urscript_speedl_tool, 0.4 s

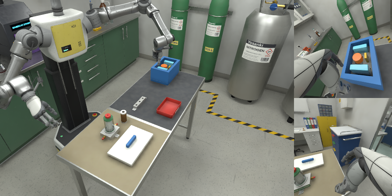R -460 709 768, 50 85 19, 35 0 -94, 74, tips 11 6 134, 25 96 136, 7 97 135, -11 44 71. L 91 745 1466, -1 100 1, 13 1 -99, 41, tips 12 -11 134, 16 -90 136, 7 -47 81, -11 -43 71. Base. Camera 937, 0 60 80, 100 0 0

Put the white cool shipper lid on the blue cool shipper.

speedl(in_tool([0.001, -0.001, 0.000, 0.00, 0.00, 0.00]), a=5) # right
rq_move(72) # right
set_thumb([0.000, 0.000, 0.000]) # right
set_index([0.000, 0.000, 0.000]) # right
set_middle([0.000, 0.000, 0.000]) # right
set_ring([0.000, 0.000, 0.000]) # right
speedl(in_tool([0.000, -0.001, 0.000, 0.00, 0.00, 0.00]), a=5) # left
rq_move(153) # left
set_thumb([0.000, 0.000, 0.000]) # left
set_index([0.000, 0.000, 0.000]) # left
set_middle([0.000, 0.000, 0.000]) # left
set_ring([0.000, 0.000, 0.000]) # left
set_base([0.020, -0.099, 0.001])
